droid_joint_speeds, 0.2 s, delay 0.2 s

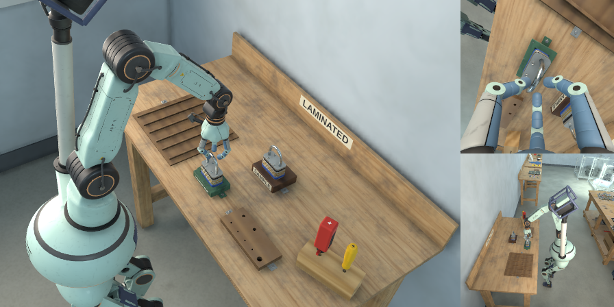R joints -14 8 121 -3 43 4, 367 93 137, 0 0 -100, 98 20 0, 25, tips 0 -20 147, 18 10 146, -18 10 147. Torso joints 268. Base. Camera -16 -995 1317, 26 65 -71, 94 -33 5

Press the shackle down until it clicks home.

[0.00, 0.00, 0.00, 0.00, 0.00, 0.00, 0.84, 0.000, 0.015, 0.000, -0.010, -0.004, -0.001, 0.012, -0.007, -0.001, 0.000, 0.000, 0.000, 0.00]
